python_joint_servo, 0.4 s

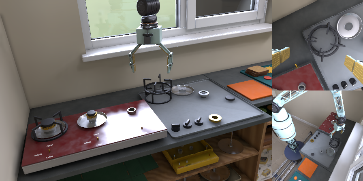R joints 68 55 102 1 23 53, 331 -719 940, 1 1 -100, -85 53 0, 176. Torso joints 333. Base. Camera 749 416 1409, -25 -87 -43, -95 31 -7
arm.servo_j([1.179, 0.961, 1.789, 0.026, 0.394, 0.930])
arm.gripper.move(0.176)
torso.move(0.333)
base.move(0.000, 0.000, 0.000)

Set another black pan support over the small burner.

arm.servo_j([1.234, 1.005, 1.773, 0.007, 0.364, 0.911])
